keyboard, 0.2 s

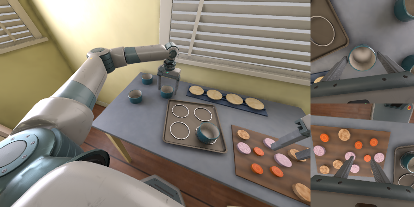R 484 397 130, 0 100 0, -89 0 45, 62. L 81 465 555, 0 100 0, -89 0 45, 108. Base. Camera 507, 0 73 68, 100 0 0

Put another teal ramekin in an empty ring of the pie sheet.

L> f1
